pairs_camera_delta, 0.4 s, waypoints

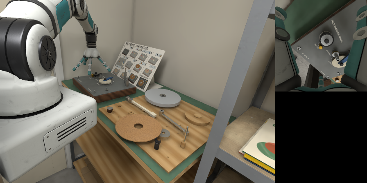R -301 -144 1065, -8 91 41, 66 35 -66, 158, tips 0 -115 129, 112 -36 129, 69 95 129, -70 96 129, -108 -35 133. Base. Camera 436, 8 -91 -41

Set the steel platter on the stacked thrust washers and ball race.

position x=+2 y=-7 z=-3 thumb thumb_x=+0 thumb_y=+4 thumb_z=+3 index index_x=-7 index_y=+2 index_z=+4 middle middle_x=-4 middle_y=-5 middle_z=+4 ring ring_x=+4 ring_y=-6 ring_z=+4 little little_x=+2 little_y=+1 little_z=+0
